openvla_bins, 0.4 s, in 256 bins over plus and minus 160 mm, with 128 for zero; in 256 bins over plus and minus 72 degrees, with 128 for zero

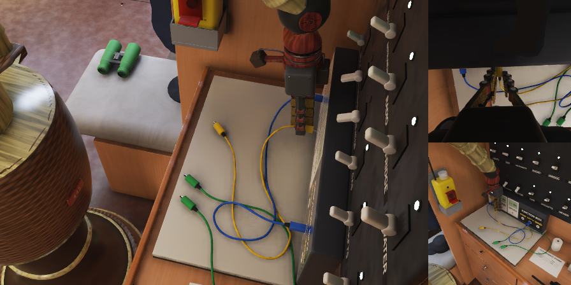R 180 -40 893, 14 62 77, -24 78 -58, 14. Camera 1648, 0 -59 -80

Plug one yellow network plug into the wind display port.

134 128 126 128 128 128 0
